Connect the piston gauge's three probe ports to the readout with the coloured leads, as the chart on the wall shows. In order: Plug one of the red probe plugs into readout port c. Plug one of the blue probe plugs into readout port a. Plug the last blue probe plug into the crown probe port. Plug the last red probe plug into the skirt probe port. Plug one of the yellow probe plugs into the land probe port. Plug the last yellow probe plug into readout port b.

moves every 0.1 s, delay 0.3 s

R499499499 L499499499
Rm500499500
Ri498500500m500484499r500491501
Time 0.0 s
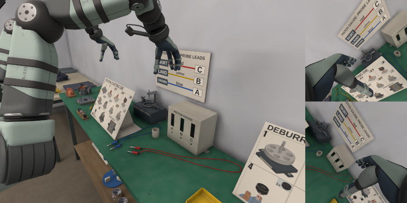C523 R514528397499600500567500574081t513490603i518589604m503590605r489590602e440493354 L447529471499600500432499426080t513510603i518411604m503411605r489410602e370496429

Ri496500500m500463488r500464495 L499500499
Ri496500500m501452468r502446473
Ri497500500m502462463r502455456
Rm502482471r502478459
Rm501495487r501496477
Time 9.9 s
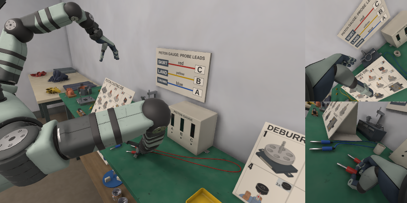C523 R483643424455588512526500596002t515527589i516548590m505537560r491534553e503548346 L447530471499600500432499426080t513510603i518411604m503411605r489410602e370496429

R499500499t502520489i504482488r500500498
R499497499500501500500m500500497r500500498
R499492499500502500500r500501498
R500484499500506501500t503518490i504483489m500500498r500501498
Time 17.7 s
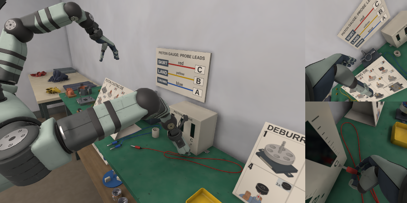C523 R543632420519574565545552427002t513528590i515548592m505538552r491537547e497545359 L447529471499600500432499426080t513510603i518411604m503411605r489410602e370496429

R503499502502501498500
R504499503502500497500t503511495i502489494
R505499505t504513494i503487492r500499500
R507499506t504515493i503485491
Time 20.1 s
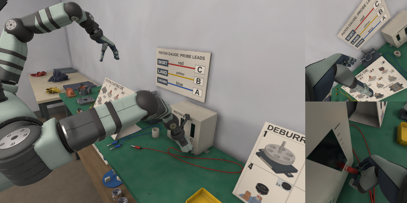C523 R548632424523571567547552429001t513529589i516548592m505538553r491536547e496548362 L448529471499600500432499426080t513510603i518411604m503411605r489410602e370496429

R500487492500499500500t502492502i499509499m500500505r500499505
R494480486500494499500t500496500i499504500m500500505
R486475482501489497500t500499499i500501500
R480472483502482495500t500501499
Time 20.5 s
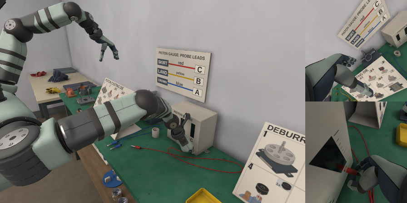C523 R549629423523571567547552429012t514522591i514556591m505537559r491534555e496546361 L447529471499600499432499426080t513510603i518411604m503411605r489410602e370496429

R476471489503476494500
R476475497503473494500i500499500
R477481503503472494500
R478483507504472494500
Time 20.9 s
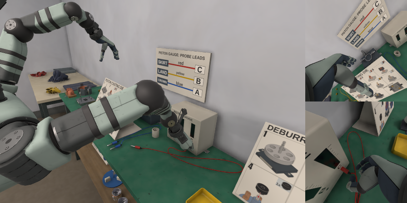C523 R543620417513569572563550441013t514521590i514558591m505536563r491534556e499537349 L447529471499600500432499426080t513510603i518411604m503411605r489410602e370496429

R478483507504472493500
R477485507504473493500e503501478
R474488507504472493500
R472491508503472493500
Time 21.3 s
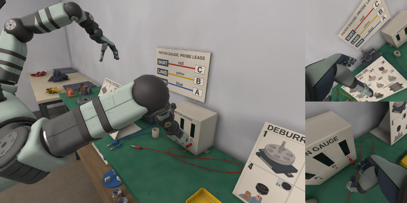C523 R531610419486564575587544478012t515522590i514557591m505536563r491534556e501530333 L448530471499600499432499426080t513510603i518411604m503411605r489410602e370496429

R471493509503472493500
R469496511504472493500
R467498512504472493500
R466500511503472493500
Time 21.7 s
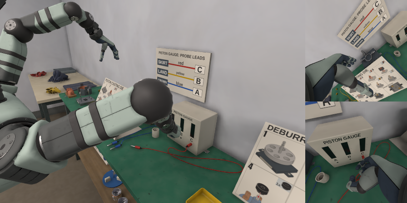C523 R520606423464564568592535516012t515522590i514557591m505536563r491534556e502530326 L447529471499600500432499426080t513510603i518411604m503411605r489410602e370497429

R466500511503472493500
R466499511504472494500
R466498511504473494500
R466499511503473493500
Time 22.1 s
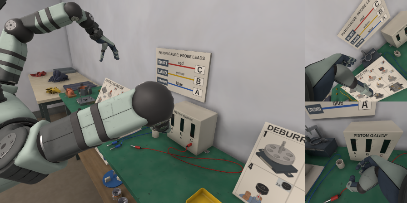C523 R505606427446565553581524554012t515522590i514557591m505536563r491534556e502532328 L448530471499600500432499426080t513510603i518411604m503411605r489410602e371497429

R466499512503472493500
R466501512503472493500
R467504511504473493500
R469508510504473493500
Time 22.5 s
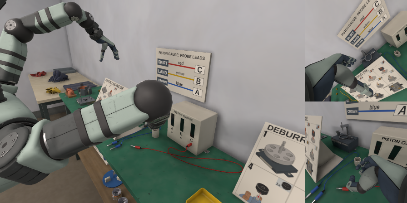C523 R491606432435569532555514582012t515522590i514557591m505536563r491534556e502532335 L447529471499600500432499426080t513510603i518411604m503411605r489410602e370497429

R471512510503472493500
R473517509503473493500
R474521509503473493500
R476523508503473493500
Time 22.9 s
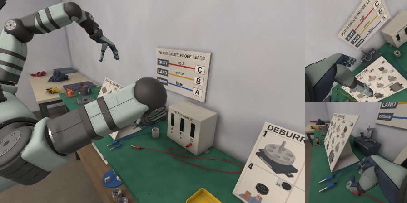C523 R480609435434574512524506597012t515522590i514557591m505536563r491534556e500534343 L447529471499600500432499426080t513510603i518411604m503411605r489410602e370497429

R476524507503473494500
R477526506503473494500
R480525505503474494500
R485524502503476494500
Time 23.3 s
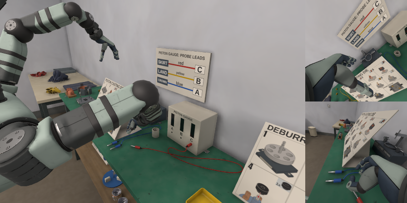C523 R468620439444582487479501598012t515522590i514557591m505536563r491534556e495541362 L447530471499600500432499426080t513510603i518411604m503411605r489410602e370497429

R490523499503480494500
R493519497503484496500
R495514497502488497500
R498507497501494498500
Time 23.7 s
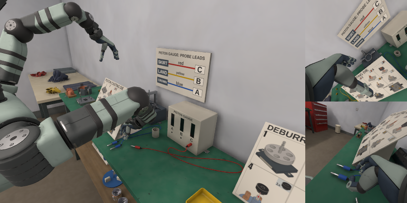C523 R462631440458587473447500585012t515522590i514557591m505536563r491534556e488550373 L447530472499600499432499426080t513510603i518411604m503411605r489410602e370496429

R499502498500498499500
hold
hold
hold
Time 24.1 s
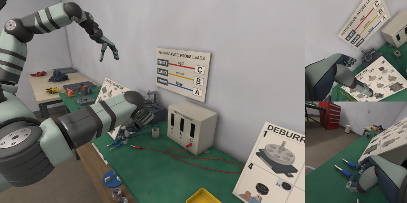C523 R461635439464588470437500578012t515522590i514557591m505536563r491534556e486553376 L447529471499600500432499426080t513510603i518411604m503411605r489410602e370496429

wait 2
R497506498500501500500
R495512497500502500500
R494514496500502500500
R495511496
R495509495
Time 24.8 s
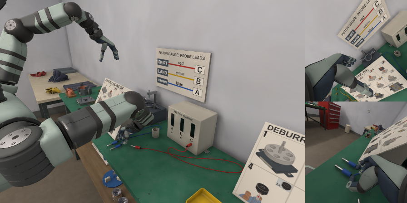C523 R460637439463588471438500579012t515522590i514557591m505536563r491534556e485553376 L447529471499600499432499426080t513510603i518411604m503411605r489410602e370496429

R496507496
R497504497
hold
hold
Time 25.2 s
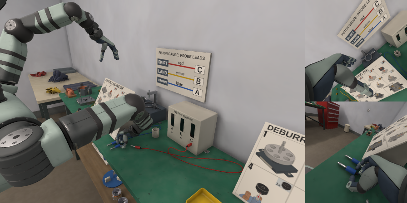C523 R458642437463588471439501579012t515522590i514557591m505536563r491534556e485556377 L447530471499600499432499426080t513510603i518411604m503411605r489410602e370496429

hold
hold
hold
hold
R498500499t500503500i500497500
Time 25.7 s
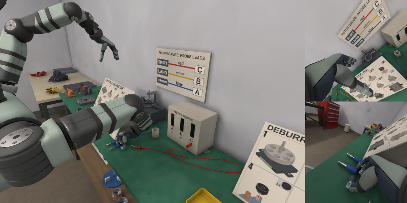C523 R458642437463588471439501579012t515522590i514557591m505536563r491534556e485556377 L447530471499600499432499426080t513510603i518411604m503411605r489410602e370496429

R496500499t500504500i500496500
R495501500t500504500i501496500
Rt500503500i501496500
Ri501496501
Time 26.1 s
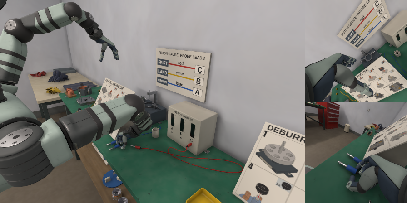C523 R458642437463588471439500579010t515523590i514555591m505536563r491534556e485556377 L447530471499600499432499426080t513510603i518411604m503411605r489410602e370496429

Rt500502500i500496500
Rt499502500i499501500
R499501499t500502499i500497499m500500499
Rt501510495i502489494m500500498r500501498
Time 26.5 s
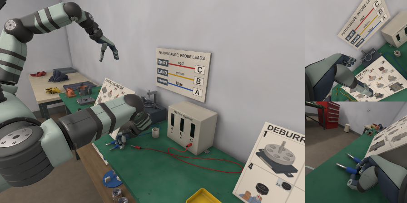C523 R457642438463588471439500579005t515526590i515551592m505536563r491534555e485556377 L447529471499600500432499426080t513510603i518411604m503411605r489410602e370497429

Rt502516491i504483490m500500497r500500497
Rt502519489i504481488
Rm500500497r500500498
Rm500500497r500500498
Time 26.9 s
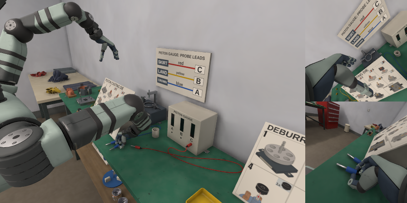C523 R457643438463588471439500579002t515528590i515549590m506536561r491534554e485556377 L447530471499600499432499426080t513510603i518411604m503411605r489410602e370497429

Rt502519489r500500498
Rm500500497r500500498
R500496499500501500500
R500492498500502501500i504482489m500500497r500501498
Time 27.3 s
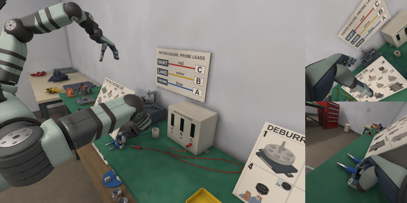C523 R457643438463588471439500579002t515528590i516548590m506536558r491534552e485556377 L447530471499600499432499426080t513510603i518411604m503411605r489410602e370497429

R500486499499506502500t502518490i503483490r500501498
R500482498497512503500t501513493i502487493m500500498r500501498
R504478498496518504500t501509496i502491496m500501498r500501498
R507476498495522506500r500501498
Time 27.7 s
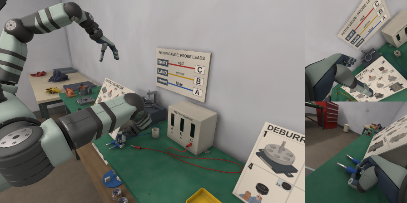C523 R457640438461588472442500582001t515528590i515548591m506537554r491535549e486554376 L447530472499600499432499426080t513510603i518411604m503411605r489410602e370497429

R510476498495525507500e518487475
R512477498494526507500r500501499
R512477498494527507500
R512478498494527507500
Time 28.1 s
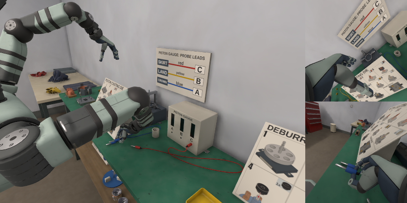C523 R459631438449583478465503594003t515528591i517548592m506537553r491536547e490548370 L447529471499600499432499426080t513510603i518411604m503411605r489410602e370496429

R512479498494527507500
R514481498494526507500
R516485498494526507500
R519488498494527507500
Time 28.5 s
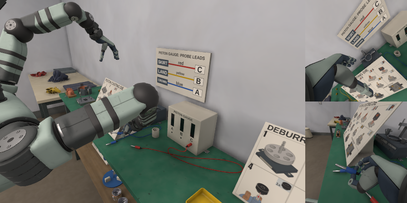C523 R464621438433575497508511599003t515528591i517548592m506537553r491537547e497540357 L447530471499600499432499426080t513510603i518411604m503411605r489410602e370496429

R521492498493527507500
R523495499493527507500
R524497499494527506500
R524498498494527506500
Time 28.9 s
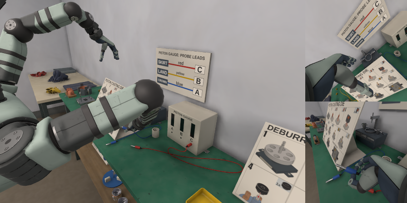C523 R473616438429568518543523587003t515528591i517548592m506537553r491537547e499536349 L447529471499600499432499426080t513510603i518411604m503411605r489410602e370496429

R524498498494527507500
R524497499494527507500e501499496
R523498499494527507500
R522500499493527507500
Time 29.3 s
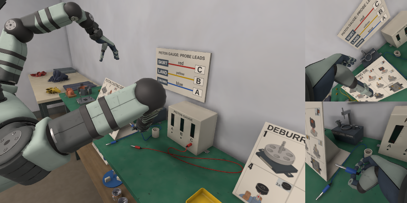C523 R483615438433563539570536562003t515528591i517548592m506537553r491537547e500534345 L447530471499600500432499426080t513510603i518411604m503411605r489410602e370496429

R521503499493527506500
R520506500494527506500
R519510499494527507500
R519513499494527507500
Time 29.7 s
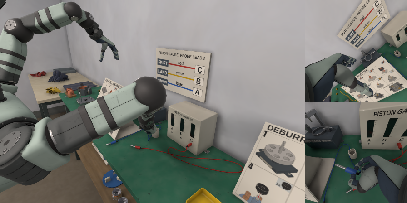C523 R494615438446561558583548527003t515528591i517548592m506537553r491537547e499533346 L447529471499600500432499426080t513510603i518411604m503411605r489410602e370496429

R518514500494527507500
R517514500494527506500t503510495i500490494
R516514500493526506500
R516514502494526506500t503512494i501488493
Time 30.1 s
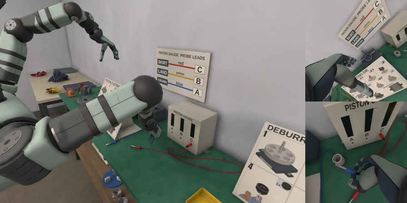C523 R503620439465562570581558490003t515528591i517548592m506537553r491537547e497535352 L447530471499600500432499426080t513510603i518411604m503411605r489410602e370496429

R514512504495524506500t502514493i503487492
R511511505495521506500t501516492i503486491
R510509507495519505500t501517490i503484489
R509508508496517504500t501519489i504482488
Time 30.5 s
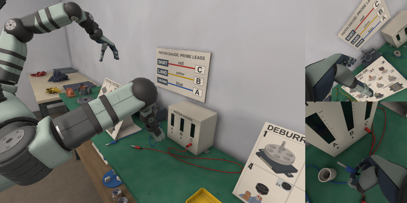C523 R510627440485566574565562457003t517528590i515548592m506537553r491537547e494539361 L447530471499600500432499426080t513510603i518411604m503411605r489410602e370496429

R507507507497515503500t501517490i503484489
R505505504498511502500t502519489i504482487
R502502502499506501500t501515492i503486491
Rt501510495i502490494m500501499
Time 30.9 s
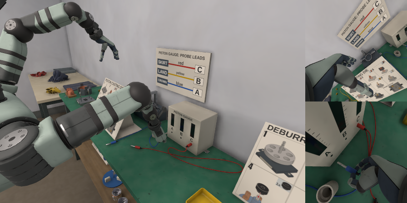C523 R515631443499570571547563439002t516528590i516548592m506537553r491537547e489544370 L447530472499600500432499426080t513510603i518411604m503411605r489410602e370496429

R499499499500501500500t500509496i502491495
hold
Ri499490494
R500499499
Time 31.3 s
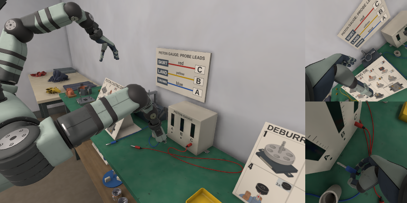C523 R516632444502571571543563435003t516528590i518548592m506538552r491537547e488546372 L447529471499600500432499426080t513510603i518411604m503411605r489410602e370496429

hold
hold
hold
hold
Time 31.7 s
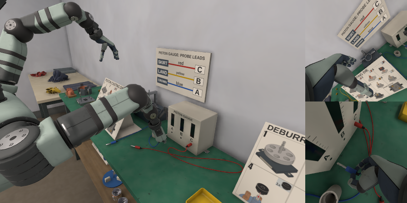C523 R516632444502571571543563435003t516528591i515548592m506538552r491537547e488546372 L447530472499600499432499426080t513510603i518411604m503411605r489410602e370496429

R504500502501501498500
R509500505502501497500
R509500506502501497500
R508500506
R507499505
R505499504
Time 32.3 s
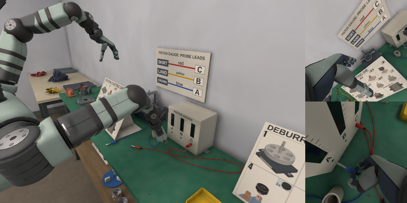C523 R518632445505570572544563436003t516528591i515548592m506538552r491537547e487547373 L447529471499600500432499426080t513510603i518411604m503411605r489410602e370496429

R502499501
hold
R500499499
R500499499
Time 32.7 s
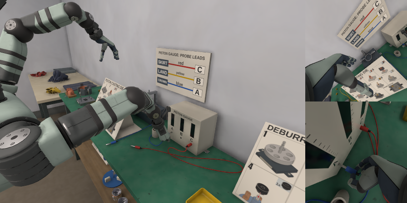C523 R521632448506569572544563436003t516528591i515548592m506538552r491537547e486549375 L447530472499600499432499426080t513510603i518411604m503411605r489410602e370496429

hold
hold
hold
R499499498
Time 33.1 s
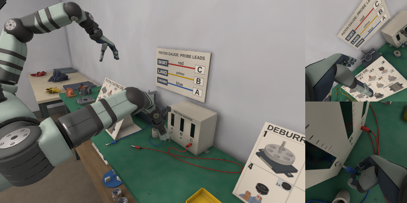C523 R521632448506569572544563436003t516528591i515548592m506538552r491537547e486549375 L447529471499600499432499426080t513510603i518411604m503411605r489410602e370496429

hold
R500499498
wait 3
R500499500501502499500
R501499501502503498500
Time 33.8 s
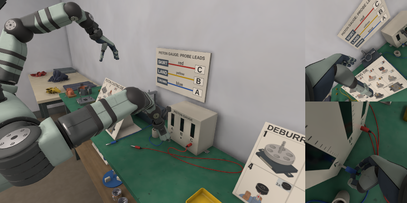C523 R522632448506569572544563436003t516528591i515548592m506538552r491537547e486549375 L447529471499600499432499426080t513510603i518411604m503411605r489410602e370496429

R502499501502503497500
R503499502502503497500
R505499503502503497500t500510495m500499501
R506499504t501513494i503488493
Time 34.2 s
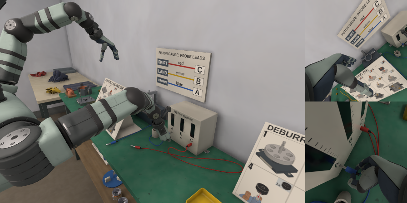C523 R522632448510568573544563436003t515528591i515548592m506538552r491537547e486550375 L447529471499600500432499426080t513510603i518411604m503411605r489410602e370496429

R508499505501501499500t502514492i503486491
R509499505t502516491i503484489
R511498505t503518490i504483489
R513498507t504520489i504482488
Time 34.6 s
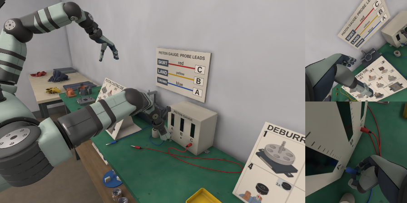C523 R524632449513566574543563436003t514528590i515548591m506538552r491537547e485551376 L447529471500600500432499426080t513510603i518411604m503411605r489410602e370496429

R514498508
R515498508
R510499506501500499500
hold
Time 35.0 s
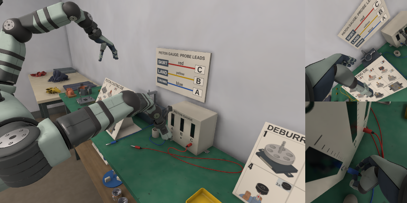C523 R527632451514566574543563435002t511529589i515548591m506537553r491537547e482555379 L446529471500600500432500426080t513510603i518411604m503411605r489410602e371496429

R504499500
R501499498
R497499496
R495499495
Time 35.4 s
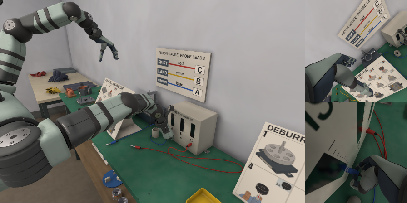C523 R527632452514566574543563435002t511529589i515548591m506537553r491537547e481556380 L447529471500600500432499426080t513510603i518411604m503411605r489410602e371497429

R495499495
Rt505518490i504483489
Rt505520488i504481487
hold
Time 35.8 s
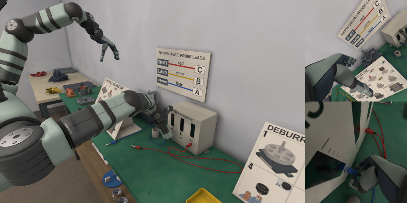C523 R527632452514565574543563436002t513528590i516548591m506537553r491537546e483553378 L448530472499600499432499426080t513510603i518411604m503411605r489410602e370496429

hold
R497499497t503515492i503487491m500500502r500499502
R498499498t502503498i500499497m500499506r500499504
Rt501495501i499508499m500500507r500498507
R499498497t501493501i499509499m500501506r500499506
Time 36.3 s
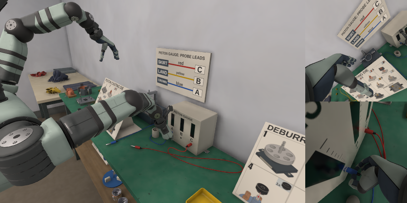C523 R527632451514565574543563436002t513528590i516548592m506537553r491537547e484553378 L447530472499600499432499426080t513510603i518411604m503411605r489410602e370496429

R500494494t501493501i499509500m500500502r500499505
R501489491500499500500t500496500i499505501m500499503
R496483486500495498500t500500499i500501501
R489477481500490496500
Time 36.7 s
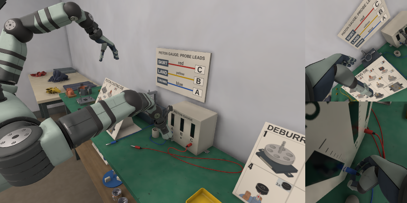C523 R527631451514566574543563436010t514523591i515555591m506537560r491534553e483553378 L447529471500600500432499426080t513510603i518411604m503411605r489410602e370496429

R483475479500484494500t500501500
R479477479500478492500
R479486484500475490500
R481494489500475490500
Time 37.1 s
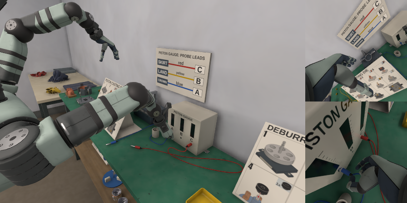C523 R524624445509565575552561441012t514522590i514557592m506536562r491534555e488544371 L447530472499600499432499426080t513510603i518411604m503411605r489410602e370496429

R483497492500475490500e509494481
R483497492500474490500
R483497492500474490500
R482497492500474490500
